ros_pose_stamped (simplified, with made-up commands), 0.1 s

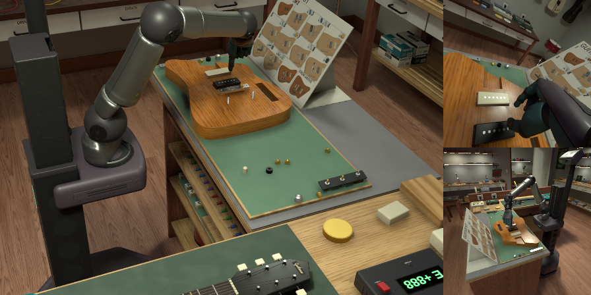R 519 190 975, -8 14 -99, 50 86 8, 13, tips 15 27 125, 15 66 126, 7 44 74, -9 40 66, -22 39 59. Base. Camera -184 -1321 1831, 33 74 -58, 92 -39 2
pose: {position: {x: 0.5194, y: 0.1904, z: 0.9749}, orientation: {x: -0.255, y: -0.964, z: -0.056, w: 0.055}}
gripper: {position: 0.0125}
thumb: {thumb_x: 0.0154, thumb_y: 0.0274, thumb_z: 0.1249}
index: {index_x: 0.0150, index_y: 0.0662, index_z: 0.1257}
middle: {middle_x: 0.0065, middle_y: 0.0436, middle_z: 0.0737}
ring: {ring_x: -0.0094, ring_y: 0.0398, ring_z: 0.0659}
little: {little_x: -0.0215, little_y: 0.0390, little_z: 0.0594}
base: {forward: 0.0000, left: 0.0000, turn_left: 0.000}

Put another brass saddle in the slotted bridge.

pose: {position: {x: 0.5171, y: 0.2342, z: 0.9723}, orientation: {x: -0.420, y: -0.906, z: -0.052, w: 0.034}}
gripper: {position: 0.0119}
thumb: {thumb_x: 0.0154, thumb_y: 0.0269, thumb_z: 0.1249}
index: {index_x: 0.0148, index_y: 0.0660, index_z: 0.1256}
middle: {middle_x: 0.0065, middle_y: 0.0435, middle_z: 0.0733}
ring: {ring_x: -0.0095, ring_y: 0.0397, ring_z: 0.0654}
little: {little_x: -0.0212, little_y: 0.0398, little_z: 0.0588}
base: {forward: -0.0001, left: 0.0000, turn_left: 0.000}
